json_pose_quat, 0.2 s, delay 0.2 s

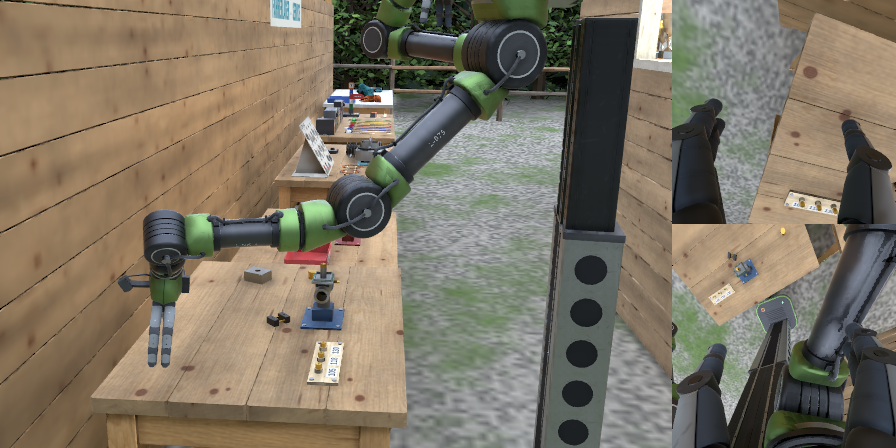R 255 -244 1578, 3 3 -100, -26 -97 -4, 126, tips 0 -75 146, 12 74 147, -12 74 147. L 676 428 980, 9 4 -100, 34 -94 -1, 126, tips 0 75 145, 12 -74 147, -12 -74 147. Base. Camera 102 1534 1544, 21 -94 -27, -98 -22 1
{"right": {"position": [0.255, -0.244, 1.578], "rotation": [0.017, -0.991, 0.130, -0.013], "gripper": 0.126, "thumb": [0.000, -0.075, 0.146], "index": [0.012, 0.074, 0.147], "middle": [-0.012, 0.074, 0.147]}, "left": {"position": [0.676, 0.428, 0.980], "rotation": [0.013, -0.984, -0.173, -0.047], "gripper": 0.126, "thumb": [0.000, 0.075, 0.145], "index": [0.012, -0.074, 0.147], "middle": [-0.012, -0.074, 0.147]}, "base": [0.000, 0.000, 0.000]}

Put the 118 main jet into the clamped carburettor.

{"right": {"position": [0.246, -0.233, 1.582], "rotation": [0.013, -0.991, 0.129, -0.018]}, "left": {"position": [0.670, 0.437, 0.981], "rotation": [0.009, -0.984, -0.174, -0.050]}, "base": [0.009, -0.021, -0.028]}
